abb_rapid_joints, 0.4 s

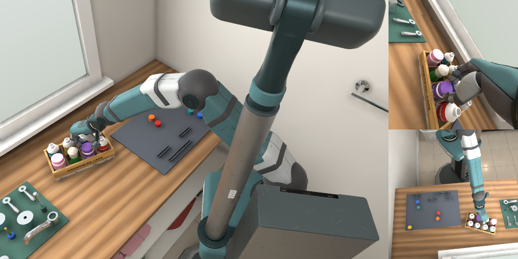R joints -71 49 86 8 -9, 270 637 104, 9 -2 -100, 21 98 0, 33, tips 15 23 124, 24 71 125, 6 71 125. Torso joints 656. Base. Camera -402 282 1013, 67 -3 -75, 8 -99 11
MoveAbsJ [-70.9,48.7,85.9,8.3,-8.7], vmax, fine, tool0;
g_MoveTo 33.3;
Set_thumb [15.1,23.1,123.8];
Set_index [23.7,71.4,125.3];
Set_middle [6.1,71.5,125.0];
Set_torso [655.6];
Set_base [0.0,0.0,0.0];

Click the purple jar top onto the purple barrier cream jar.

MoveAbsJ [-70.9,49.1,85.8,7.8,-8.7], vmax, fine, tool0;
g_MoveTo 43.3;
Set_thumb [15.0,18.2,124.2];
Set_index [23.7,75.3,125.2];
Set_middle [6.1,76.3,125.0];
Set_base [0.1,0.0,0.0];
